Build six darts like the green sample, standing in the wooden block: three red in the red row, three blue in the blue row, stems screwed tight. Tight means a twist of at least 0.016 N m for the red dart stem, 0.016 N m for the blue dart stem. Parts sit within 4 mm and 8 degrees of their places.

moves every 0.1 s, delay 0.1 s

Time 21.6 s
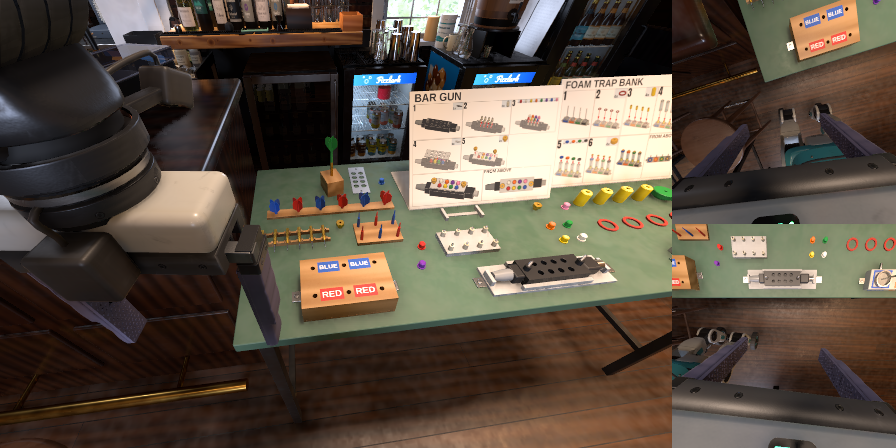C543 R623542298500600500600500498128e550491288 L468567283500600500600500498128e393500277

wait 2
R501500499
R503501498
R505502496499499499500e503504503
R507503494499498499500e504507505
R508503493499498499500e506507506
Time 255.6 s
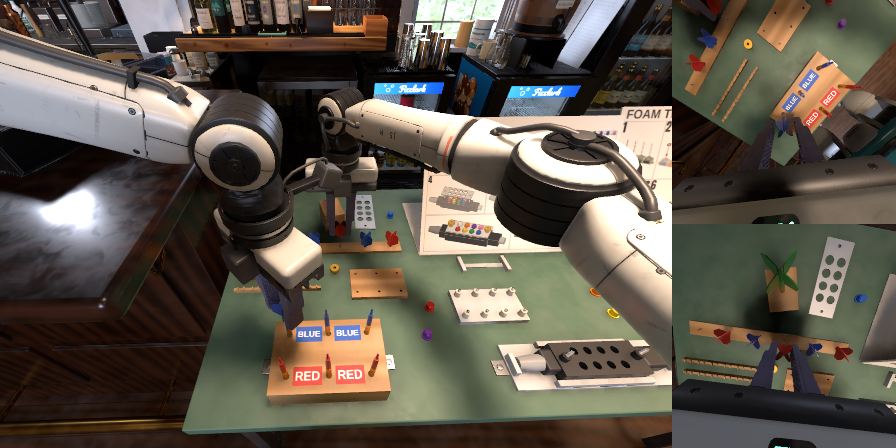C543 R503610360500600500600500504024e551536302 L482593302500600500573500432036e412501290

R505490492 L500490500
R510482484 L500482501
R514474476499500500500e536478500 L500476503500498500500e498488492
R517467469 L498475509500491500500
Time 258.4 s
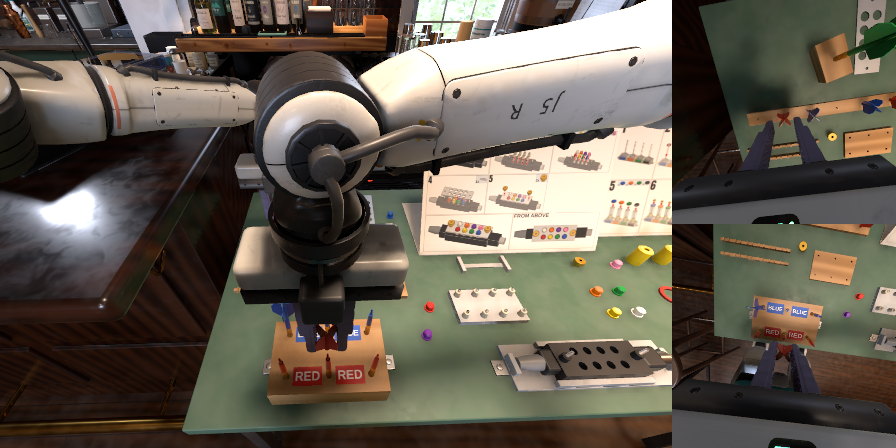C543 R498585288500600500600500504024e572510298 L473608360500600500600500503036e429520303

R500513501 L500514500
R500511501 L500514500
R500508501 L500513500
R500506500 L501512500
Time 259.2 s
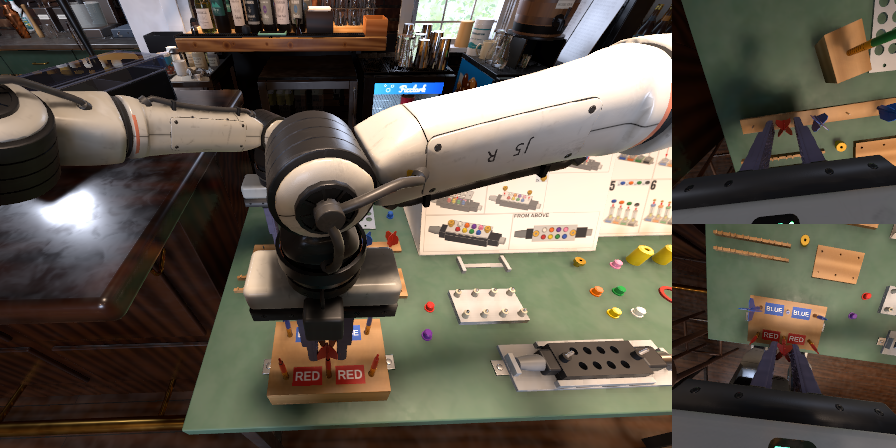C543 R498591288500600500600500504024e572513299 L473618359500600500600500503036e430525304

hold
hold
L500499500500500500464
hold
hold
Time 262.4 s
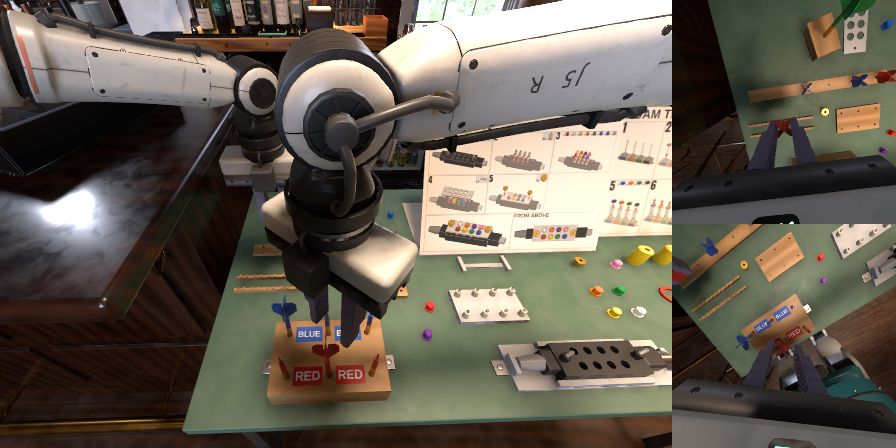C543 R502580295500600500582500442036e579507295 L473592343500600501600500503024e417504294

R528501546500476500500 L496469457
R529503547501474499500 L497473456e483478478
R528504548501474499500 L500479454
R526506548501476500500 L504484452
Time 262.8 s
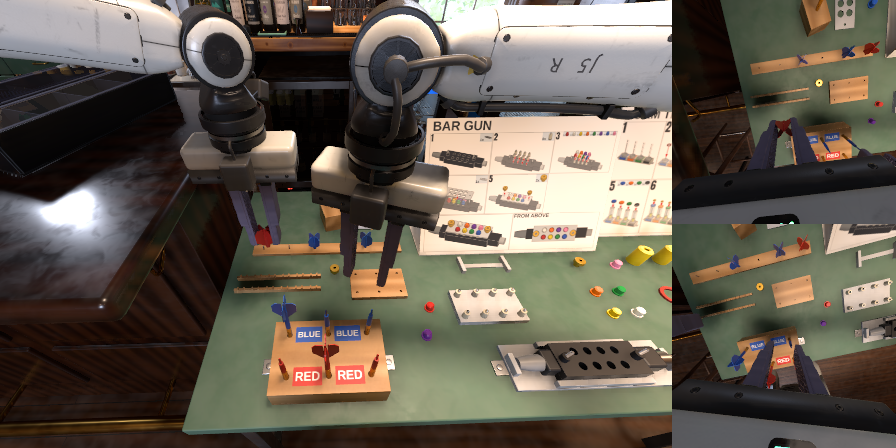C543 R513580312500600500596500472036e586512295 L472581326500600501600499503024e410496286

R519510549501481500500e501511503 L509492452
R511514550501486499500e489510507 L513498451
R502518550501492499500e478512511 L516501451
R495522550 L515503454
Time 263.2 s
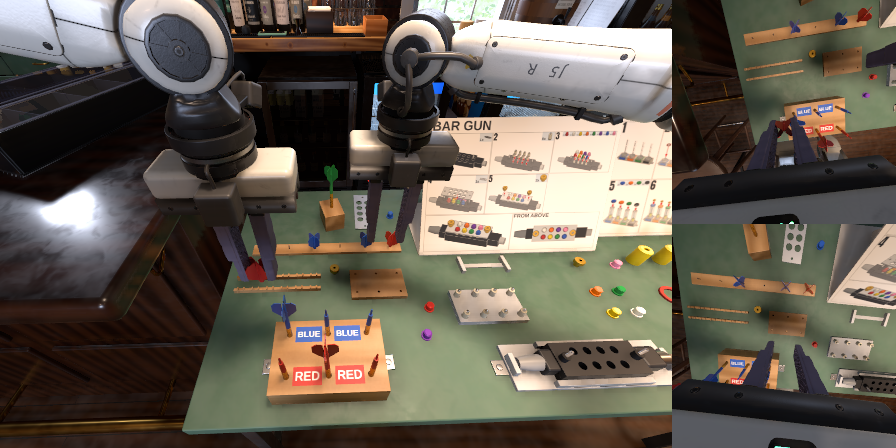C543 R522585336500600499600500502036e584520298 L477577302500600501600500503024e408488279

R493525548 L513505463499500500500
R492526544 L510507473e511492498
R493527534 L506508484
R495527523 L503508493
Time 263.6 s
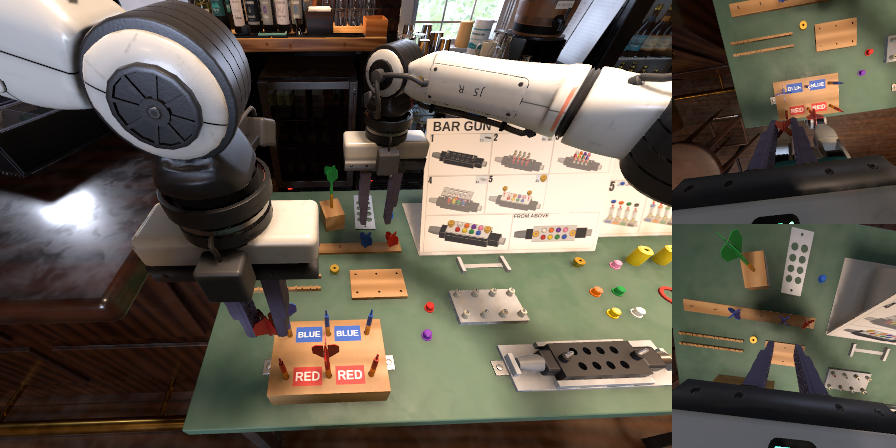C543 R519596356500600498600500503036e569528302 L482579288499600501600501503024e413485278

R496523514 L501505498
R497518506
R498510502 L500500500
R499504500
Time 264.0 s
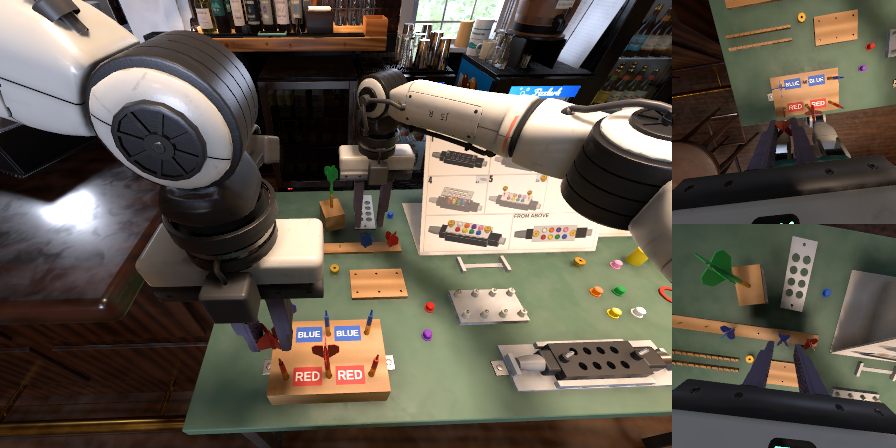C543 R518604361500600499600500503036e566532303 L482581287500600500600500503024e413485278

hold
R500500500
hold
R500501500 L500503500
R500504500 L500506500
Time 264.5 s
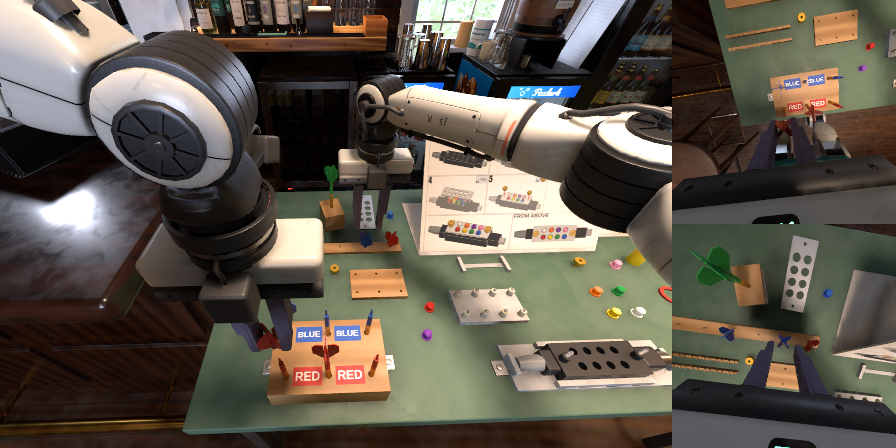C543 R518605361500600500600500503036e566533303 L482581287500600500600500503024e413485279

R500508501 L500510499
R500511501500499500500 L501514499
R500513501 L501514500
R500514500 L500513499
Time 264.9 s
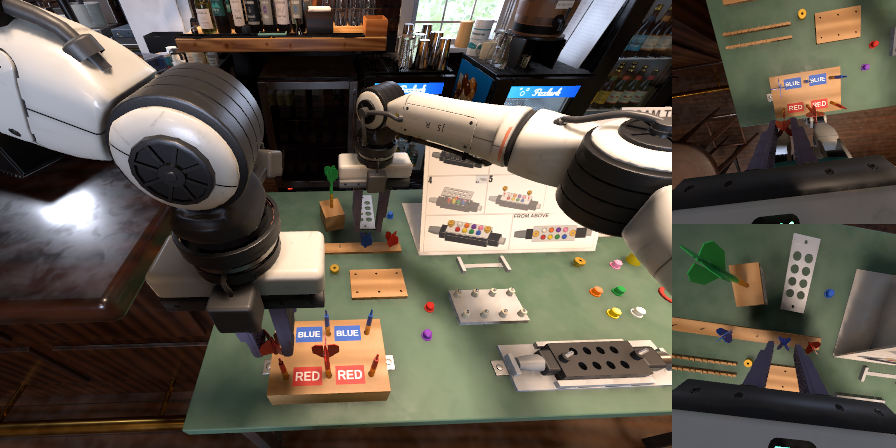C543 R518609361500600500600500504036e565535303 L482586286500600500600500503024e415487281

R500514500 L500510499
R499512500 L500508500
R500511500 L500506501
R500511500 L500504500
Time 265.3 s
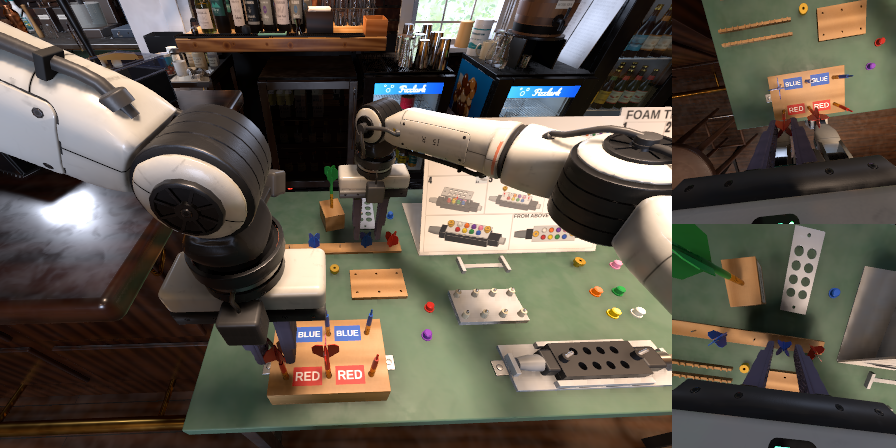C543 R518615361500600500600500504036e565538303 L482590286500600500600500503024e416488283

R500510500
R500507500 L500501500
R500504500
hold
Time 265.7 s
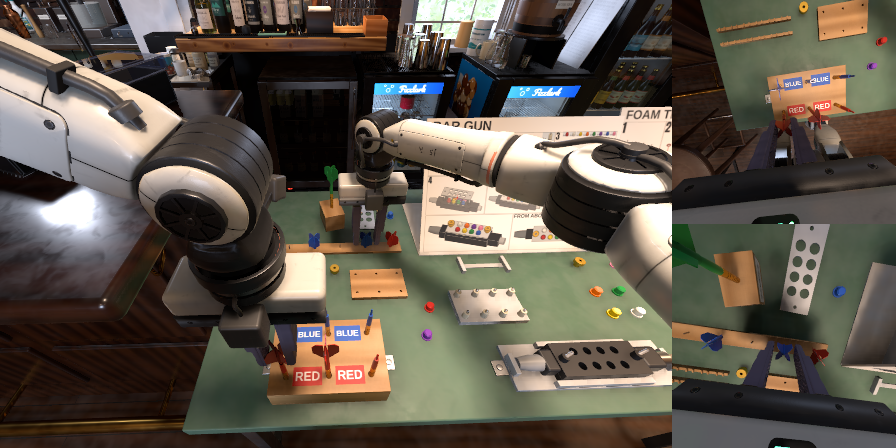C543 R518618361500600500600500504036e565540303 L482591286500600500600500503024e416488283

hold
R500500500500500500464
hold
hold
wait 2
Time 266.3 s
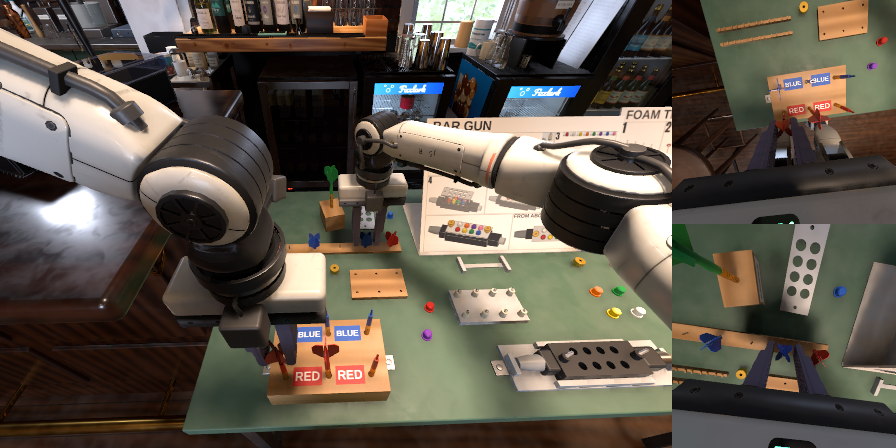C543 R518619361500600500600500504024e564540303 L482591286500600500600500503024e416488283

hold
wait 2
R500497500 L500500500500503500500
R500493500 L500501500500507500500
R500488500 L500501500500513500500e499502501
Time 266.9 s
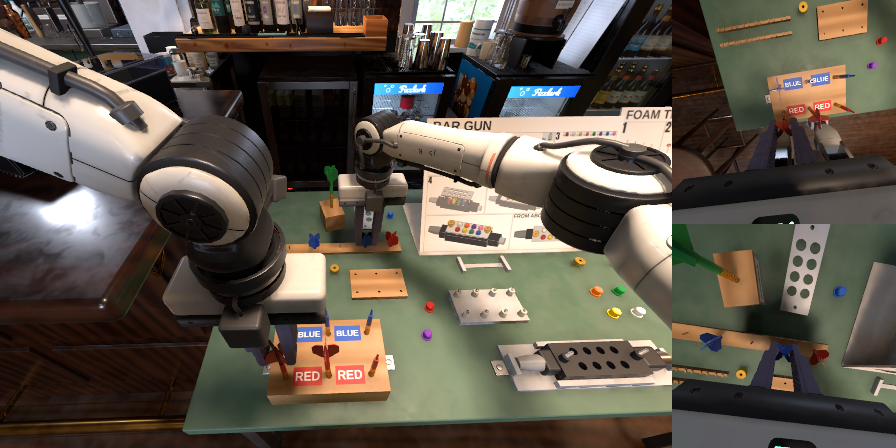C543 R518618361500600500600500504024e565539303 L482591286500600500600500500024e416489283

R500484500 L500502500500520500500
R500483500 L500503500500525500500
R500486500 L500503500500527500500
R500492500 L500503500500527500500
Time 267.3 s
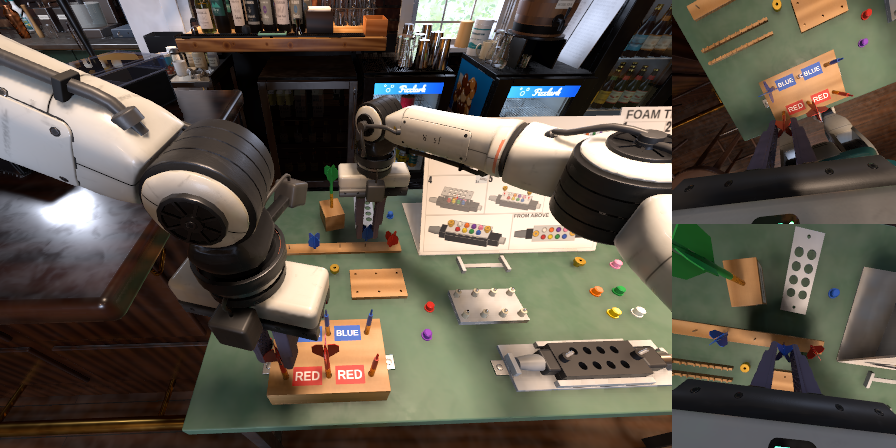C543 R518611361500600500600500504024e565536303 L482592286500600500595500468024e415492286

R500497500 L500503500500526500500e499506504
L500503500500523500500
L500502499500518500512
L500501500500509500500
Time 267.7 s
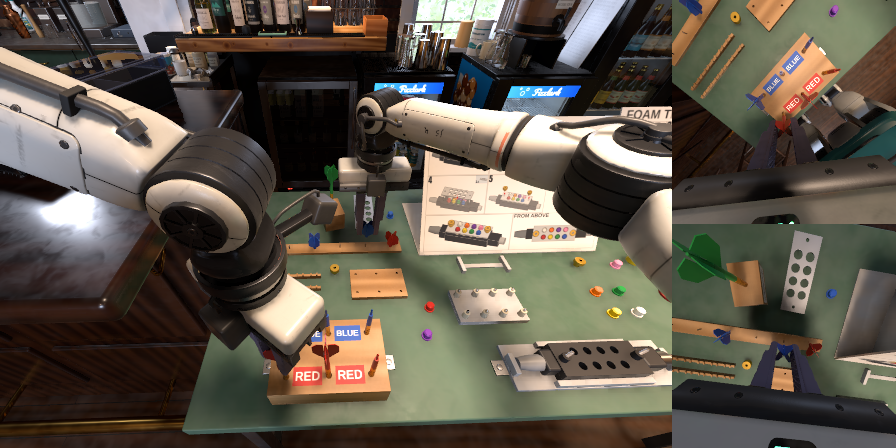C543 R518610361500600500600500504024e565535303 L482593286500600500577500436024e414495287

hold
L501500500500500500500
hold
L500500500
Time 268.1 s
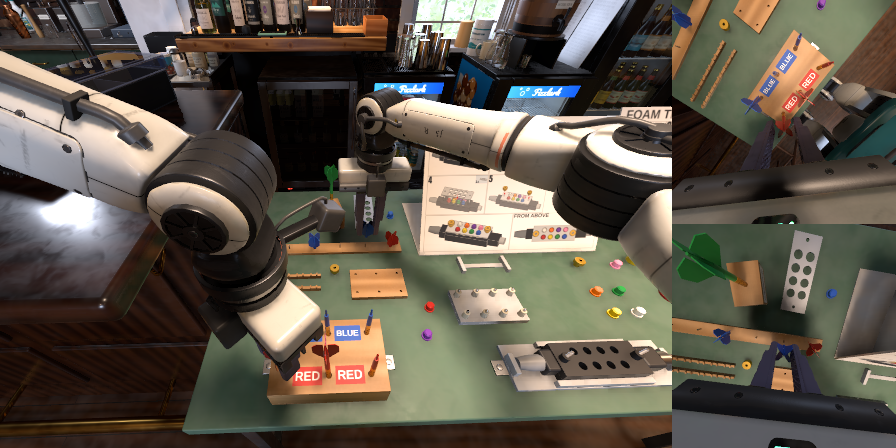C543 R518610361500600500600500504024e565535303 L483593286500600500573500432036e414495287

R500499499 L500499500
R500495496 L500495500
R501489491 L500490500
R501480482 L500482501
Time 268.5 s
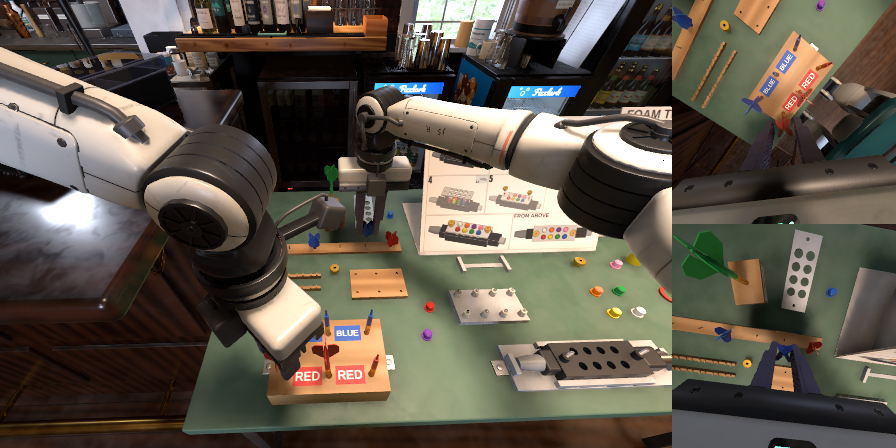C543 R518608359500600500600500504024e568534303 L483591286500600500573500432036e413494287

R501471473 L499475504500498500500
R501465466 L498474511500493500500
R501462461 L497478521500488500500e495493492
R500462457e522474490 L494487534500482500500e498497496
